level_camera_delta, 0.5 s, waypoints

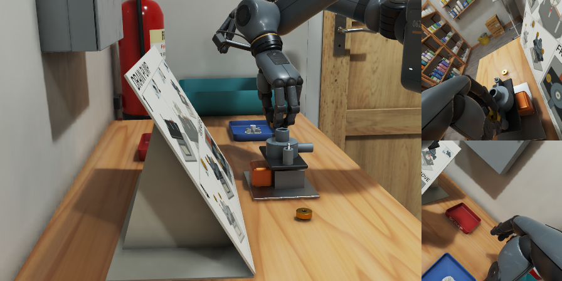R 89 108 1289, 0 100 0, -98 0 -19, 96, tips 17 -13 122, 29 106 123, 6 107 125, -18 107 121. L 123 223 952, 0 100 1, -43 0 90, 17, tips 17 -31 123, 25 -64 124, 6 -65 124, -14 -43 57. Camera 341, 0 27 96, 100 2 0

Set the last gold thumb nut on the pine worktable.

R500500500500500500500 L504473530501535500485t502483495i500507498m500507497r500501500
